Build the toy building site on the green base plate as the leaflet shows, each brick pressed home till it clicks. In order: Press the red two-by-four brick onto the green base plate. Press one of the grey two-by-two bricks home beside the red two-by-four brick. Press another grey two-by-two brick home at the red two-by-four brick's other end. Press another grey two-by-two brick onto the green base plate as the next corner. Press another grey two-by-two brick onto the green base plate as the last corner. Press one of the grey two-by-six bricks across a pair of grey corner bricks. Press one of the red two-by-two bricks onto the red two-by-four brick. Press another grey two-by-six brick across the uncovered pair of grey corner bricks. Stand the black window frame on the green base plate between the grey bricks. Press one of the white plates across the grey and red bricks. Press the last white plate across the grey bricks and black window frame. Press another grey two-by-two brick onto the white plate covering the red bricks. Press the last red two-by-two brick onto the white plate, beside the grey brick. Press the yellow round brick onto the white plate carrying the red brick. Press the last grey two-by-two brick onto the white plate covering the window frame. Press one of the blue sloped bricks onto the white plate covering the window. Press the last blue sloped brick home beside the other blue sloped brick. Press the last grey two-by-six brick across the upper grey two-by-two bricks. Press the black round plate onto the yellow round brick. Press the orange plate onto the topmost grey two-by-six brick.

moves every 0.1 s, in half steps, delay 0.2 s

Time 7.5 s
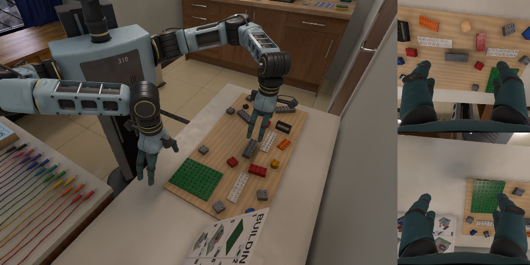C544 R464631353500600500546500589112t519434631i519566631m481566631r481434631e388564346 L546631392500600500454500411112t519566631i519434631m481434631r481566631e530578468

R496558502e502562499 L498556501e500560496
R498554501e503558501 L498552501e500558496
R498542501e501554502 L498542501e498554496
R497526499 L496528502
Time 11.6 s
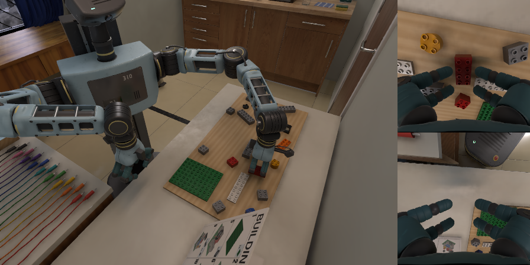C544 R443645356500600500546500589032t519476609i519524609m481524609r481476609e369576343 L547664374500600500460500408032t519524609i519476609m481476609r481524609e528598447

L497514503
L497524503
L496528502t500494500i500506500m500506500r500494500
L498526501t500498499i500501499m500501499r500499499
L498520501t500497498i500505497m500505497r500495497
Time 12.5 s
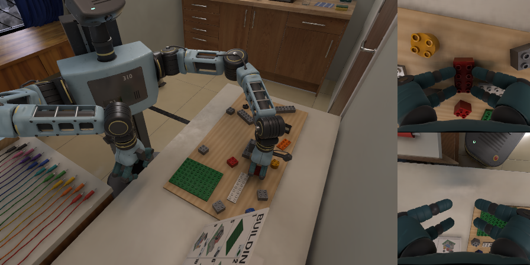C544 R443645356500600500546500589032t519476609i519524609m481524609r481476609e369576343 L547670374500600500460500408020t519518609i519481609m481482608r481518608e528600447

Lt500497498i500504497m500504497r500496497
Lt500495496i500508495m500508495r500492495
L498502501t500493495i500511493m500511493r500489493
L496494502
L496480502e497486499
L491464499
L472454496
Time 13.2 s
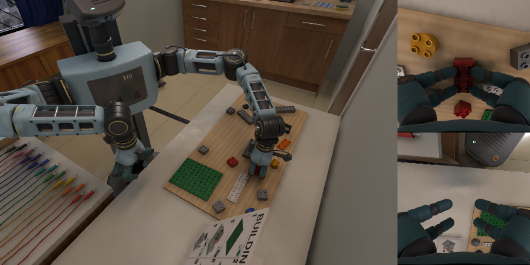C544 R443645356500600500546500589032t519476609i519524609m481524609r481476609e369576343 L547669374500600500460500408020t519518609i519482609m481482609r481518609e528600447

L444452491500502500500
L405466481500506500500
L369484473500508500500
L343498466500510500500
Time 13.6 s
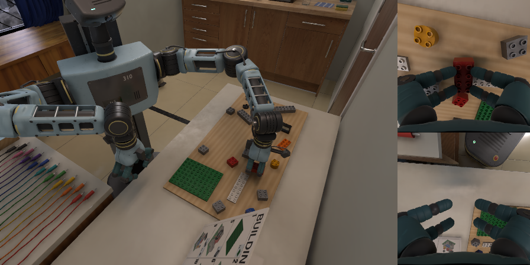C544 R443645356500600500546500589032t519476609i519524609m481524609r481476609e368576343 L541663373500600500460500409020t519518609i519482609m481482609r481518609e527596447

L327506464500510500500
L320512463500510500500e473486442
L320514463501510502500
L327516464501510502500
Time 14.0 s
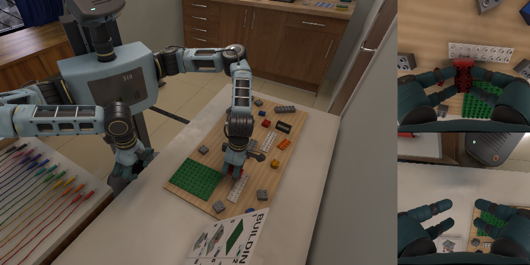C544 R443645356500600500546500589032t519476609i519524609m481524609r481476609e369576343 L517663367501600500455500411020t519518609i519482609m481482609r481518609e525594442

L341514467501510502500
L373512475
L406508483
L444504491
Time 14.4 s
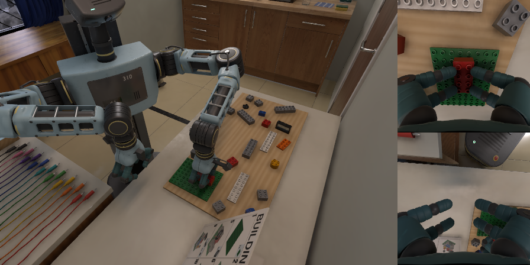C544 R443645356500600500546500589032t519476609i519524609m481524609r481476609e369576343 L493665362501600500451501413020t519518609i519482609m481482609r481518609e519593431

hold
hold
hold
hold
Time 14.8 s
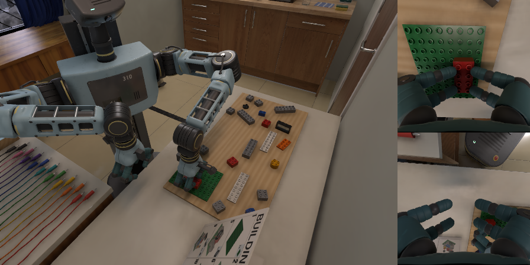C544 R443645356500600500546500589032t519476609i519524609m481524609r481476609e369576343 L486666361500600500450500413020t519518609i519482609m481482609r481518609e517593428

hold
hold
L501500502
hold
L502500504
hold
L501498502
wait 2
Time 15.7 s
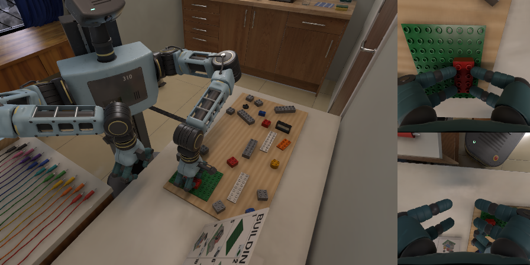C544 R443645356500600500546500589032t519476609i519524609m481524609r481476609e368576343 L486666361500600500450500413020t519518609i519482609m481482609r481518609e517593428

hold
L498500501500502500500
hold
L498500501501502502500
hold
L500500500
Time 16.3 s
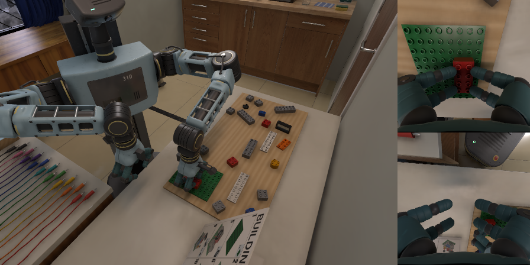C544 R443645356500600500546500589032t519476609i519524609m481524609r481476609e368576343 L486666361500600500449500414020t519518609i519482609m481482609r481518609e517593428

hold
hold
hold
L498500501
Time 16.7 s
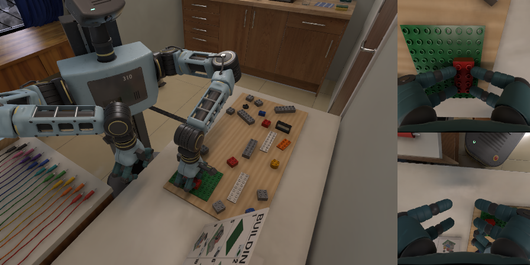C544 R443645356500600500546500589032t519476609i519524609m481524609r481476609e368576343 L486666360499600501449500414020t519518609i519482609m481482609r481518609e517594428

L498502501
L498504501
L499506503
L499508503
L499510503
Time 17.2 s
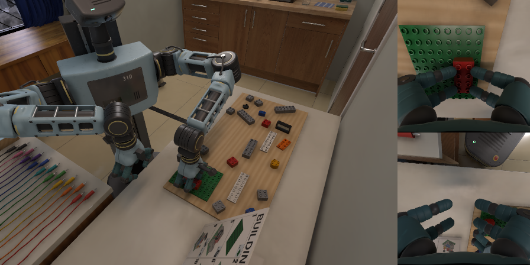C544 R443645356500600500546500589032t519476609i519524609m481524609r481476609e368576343 L486667360499600501449500414020t519518609i519482609m481482609r481518609e517594428

L499514503
L499518503
L499522503
L499526503
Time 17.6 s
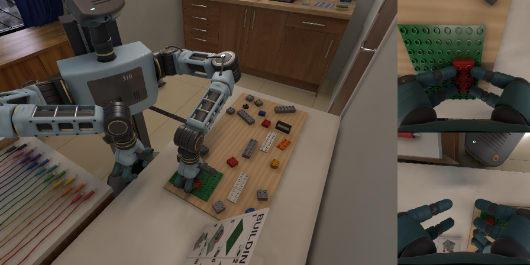C544 R442645356500600500546500589032t519476609i519524609m481524609r481476609e369576343 L486667360500600500449500414020t519518608i519481608m481482609r481518608e517594428

L499530503
L499528503
L499530503
R502500499 L499528503
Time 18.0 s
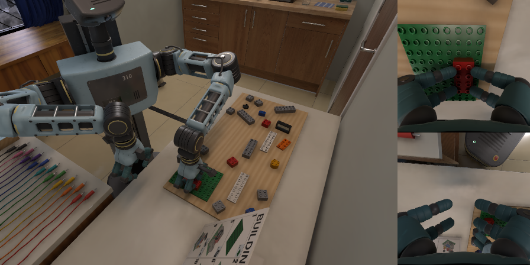C544 R442645356500600500546500589032t519476609i519524609m481524609r481476609e369576343 L486668360500600500449500414020t519518608i519481608m481482608r481518608e517595428

L499524503
L499518503
L499512503
L499508503
L499502503
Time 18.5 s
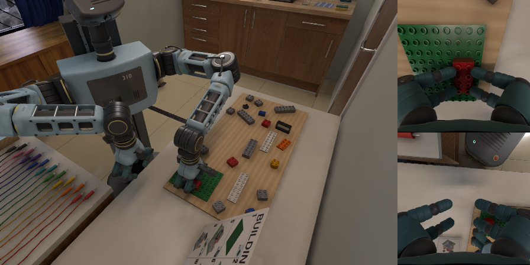C544 R442645356500600500546500589032t519476609i519524609m481524609r481476609e369576343 L486668360500600500449500414020t519518607i519481607m481481607r481518608e517595428

L499498503
L499494503
L499494503
L499494503
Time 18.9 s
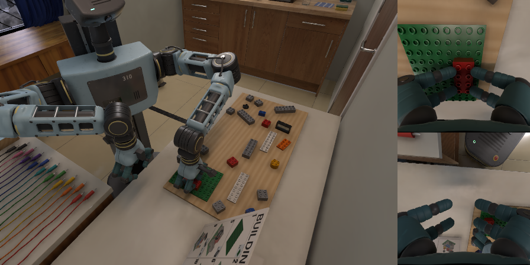C544 R443645356500600500546500589032t519476609i519524609m481524609r481476609e369576343 L486668360499600501449500414020t519518608i519481608m481481608r481518608e517595428

L499494503
hold
hold
hold
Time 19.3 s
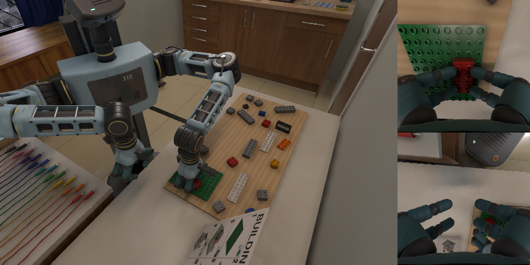C544 R443645356500600500546500589032t519476609i519524609m481524609r481476609e369576343 L486667360499600501449500414020t519518608i519481609m481481609r481518608e517594428

L499502503t500495497i500508495m500509495r500492495
L499504503t500498499i500503498m500503498r500497498
Lt500501500i500499500m500499500r500501500
Lt500503500i500496500m500496500r500503500
L498498501t500505500i500495500m500494500r500505500
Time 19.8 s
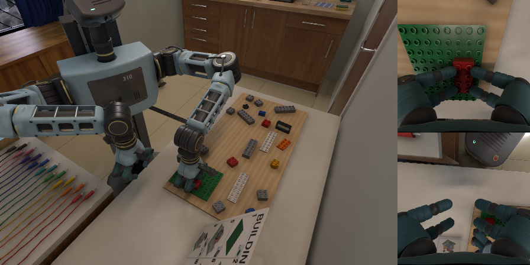C544 R443645356500600500546500589032t519476609i519524609m481524609r481476609e369576343 L486668361499600501449500414020t519518608i519481609m481481609r481518608e517595428

L498490501t500505500m500495500r500505500
L499478503r500504500
L500466506500502500500t500502500
L504464524502504504500t500501501r500502501
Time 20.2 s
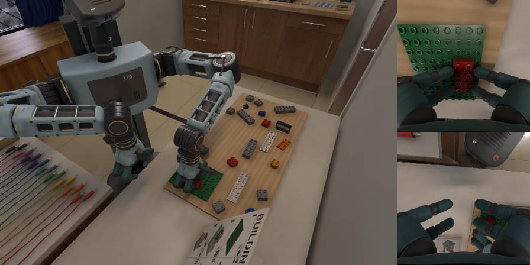C544 R443645356500600500546500589032t519476609i519524609m481524609r481476609e369576343 L486667360499600501449500414030t519523608i519477609m481476609r481523608e517594428

L508468549503508507500
L512480586508514514500e539494568
L520490620513520521500e549502590
L524496646518524523500e551506611
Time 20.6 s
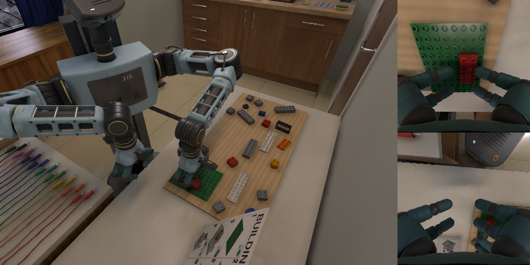C544 R443645356500600500546500589032t519476609i519524609m481524609r481476609e369576343 L487662366497600502446500416032t519524609i519476609m481476609r481524609e520592433

L524500661520526526500i500499501
L524502659522526526500
L521502647521524524500
L515502619519520518500
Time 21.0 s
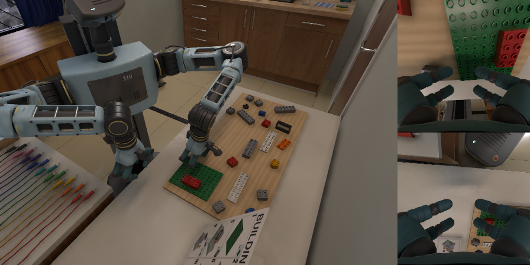C544 R443645356500600500546500589032t519476609i519524609m481524609r481476609e369576343 L491662388485598511436499423032t519524609i519476609m481476609r481524609e528594451

L510500587514514513500
L505500552
hold
hold
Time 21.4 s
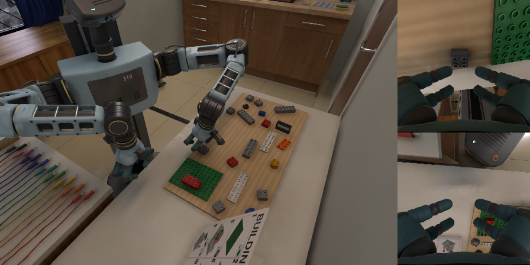C544 R443645356500600500546500589032t519476609i519524609m481524609r481476609e369576343 L493662404479596520430499429032t519524609i519476609m481476609r481524609e531597463

hold
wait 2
L497508499500498500500
L497516497500496500500
L496526495
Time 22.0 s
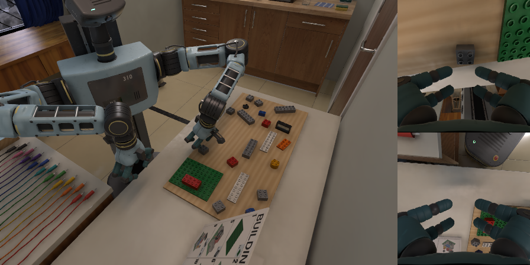C544 R443645356500600500546500589032t519476609i519524609m481524609r481476609e369576343 L493662405478595521430500429032t519524609i519476609m481476609r481524609e531597464

L497530497t500495500i500505500m500505500r500495500
L497528499500498500500
L498522501t500495500i500505500m500505500r500495500
L498516501t500495500i500505500m500505500r500495500
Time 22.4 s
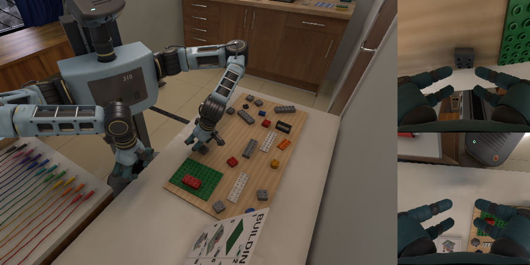C544 R443645356500600500546500589032t519476609i519524609m481524609r481476609e369576343 L493666404478595521431500428028t519522609i519477610m481478609r481523609e531598463

Lt500495500i500505500m500505500r500495500
Lt500499500i500505500m500505500r500495500
Li500503500m500505500r500495500
Lt500501499i500501499m500505500r500495499
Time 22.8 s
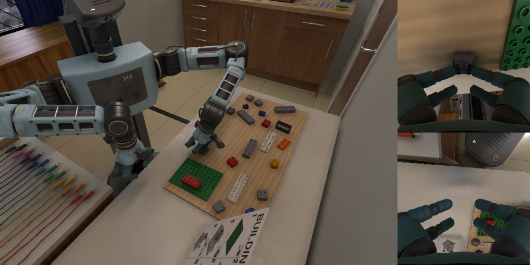C544 R443645356500600500546500589032t519476609i519524609m481524609r481476609e369576343 L492668404478595521431500428020t519517610i519481610m481483609r481517609e531599463

Lm500505501r500495500
Lt500497499i500505498m500502498r500497498
Lt500494497i500509495m500505495r500495495
L500500500t500492496i500512493m500507493r500493493
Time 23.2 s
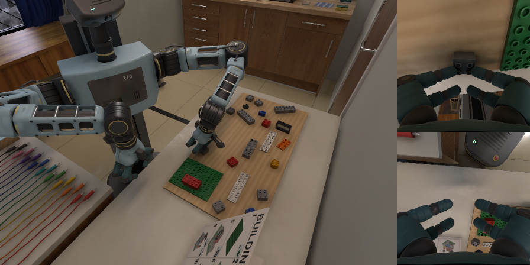C544 R443645356500600500546500589032t519476609i519524609m481524609r481476609e369576343 L493668404478595521431500428020t519518608i519482609m481489609r481511609e531599463

L500494500m500506495r500494495
L500480500r500496498
L500464494m500502499
L498450475500496500500t500494497i500509495m500499501r500501501
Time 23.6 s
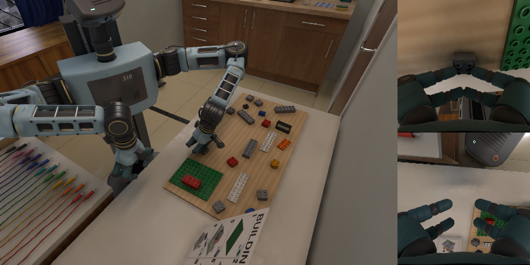C544 R443645356500600500546500589032t519476609i519524609m481524609r481476609e369576343 L493668404478595521431500428020t519518609i519482609m481494604r481506604e531599463

L496446450502492499500t500496499i500507497m500497503r500503503e491474454
L495456411502488499500m500497502r500503502e484470420
L496474376500484500500t500496498
L495488348500480500500i500507496
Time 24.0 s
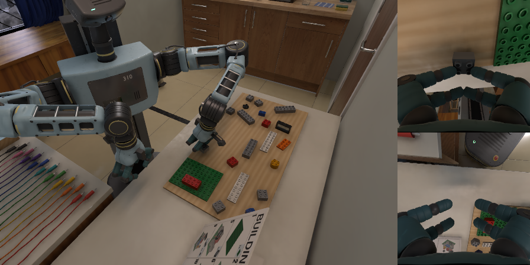C544 R443645356500600500546500589032t519476609i519524609m481524609r481476609e369576343 L493661400477595521433500426020t519518609i519482609m481492606r481508606e530596458

L495496333498476501500t500495497i500508495m500501499r500499499
L493500334497476499500t500494496i500510494m500503498r500498498
L492502347497478499500t500493496r500497498
L494502377497482499500i500512493m500503498r500496498
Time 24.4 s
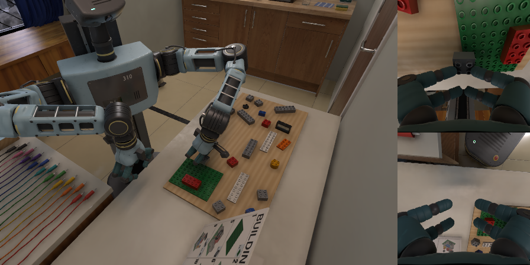C544 R443645356500600500546500589032t519476609i519524609m481524609r481476609e369576343 L492659378475595520440501420020t519518609i519482610m481491606r481509606e523595438

L495500411t500492495i500513492m500503498r500496498
L496500450497492499500r500497498
L498500475
L499500492t500493496i500511493m500501500r500500499
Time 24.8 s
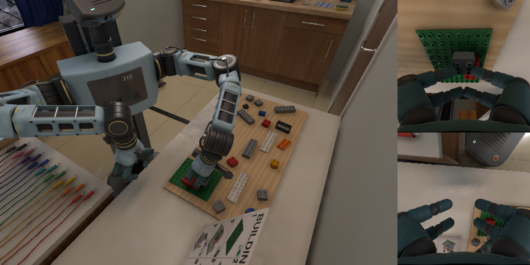C544 R443645356500600500546500589032t519476609i519524609m481524609r481476609e369576343 L491659359473595517448501415020t519518609i519482610m481493605r481506605e515597425

Lt500495497i500508495m500498501r500502501
Lt500496498i500507496m500497502r500503502
hold
hold
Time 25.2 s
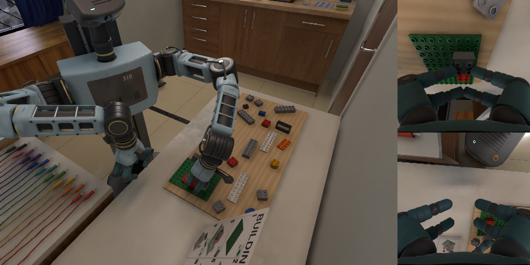C544 R443645356500600500546500589032t519476609i519524609m481524609r481476609e369576343 L491659357474595516449500414020t519518609i519482610m481491606r481508606e515597424

L499502503497500499500
L499508503497500497500
L500518504
L499528503
L497528503499500498500
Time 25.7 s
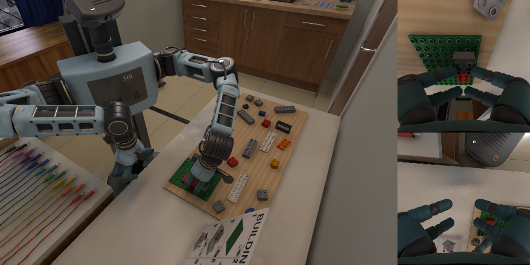C544 R443645356500600500546500589032t519476609i519524609m481524609r481476609e369576343 L491660357474595515449500414020t519518609i519482610m481490607r481509606e515598425

L497524503
L497514503
hold
hold
